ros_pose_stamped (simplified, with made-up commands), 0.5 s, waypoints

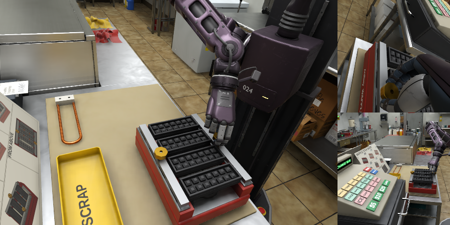R 385 34 115, -1 -1 -100, 78 63 -1, 21, tips 13 22 104, 20 56 106, 5 56 105, -8 33 50, -18 33 46. Base. Camera 797 207 484, -62 -51 -60, -70 71 11
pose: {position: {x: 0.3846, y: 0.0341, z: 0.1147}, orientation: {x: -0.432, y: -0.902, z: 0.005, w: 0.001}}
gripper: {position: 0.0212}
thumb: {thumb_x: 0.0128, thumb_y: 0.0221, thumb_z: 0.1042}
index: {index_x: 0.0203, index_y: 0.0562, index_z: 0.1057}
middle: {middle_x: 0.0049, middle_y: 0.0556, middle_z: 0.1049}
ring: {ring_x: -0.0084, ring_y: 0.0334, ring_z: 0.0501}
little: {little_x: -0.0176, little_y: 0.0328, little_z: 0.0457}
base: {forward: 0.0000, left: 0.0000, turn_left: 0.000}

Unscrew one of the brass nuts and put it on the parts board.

pose: {position: {x: 0.3845, y: 0.0343, z: 0.1147}, orientation: {x: -0.038, y: -0.999, z: 0.003, w: 0.002}}
gripper: {position: 0.0077}
thumb: {thumb_x: 0.0142, thumb_y: 0.0287, thumb_z: 0.1034}
index: {index_x: 0.0192, index_y: 0.0502, index_z: 0.1048}
middle: {middle_x: 0.0049, middle_y: 0.0529, middle_z: 0.1042}
ring: {ring_x: -0.0083, ring_y: 0.0344, ring_z: 0.0481}
little: {little_x: -0.0176, little_y: 0.0338, little_z: 0.0437}
